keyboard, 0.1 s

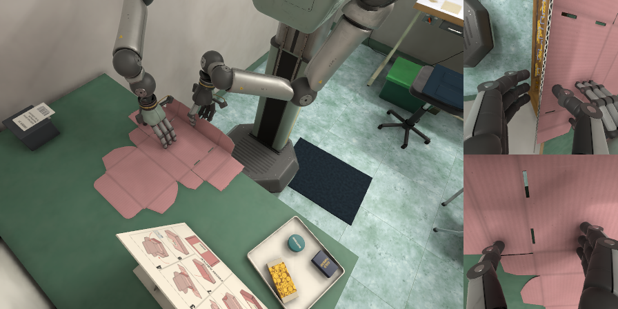R -236 778 597, 0 100 -1, 77 0 -63, 121, tips 0 -70 145, 23 69 147, 0 68 147, -23 69 147. L -80 756 645, -22 94 -27, -58 -35 -73, 36, tips 0 28 145, 23 -26 147, 0 -25 146, -23 -24 147. Base. Camera 1577, 6 84 54, 100 -7 0

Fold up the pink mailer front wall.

R> x15 ring 0 -1 0 L> f1
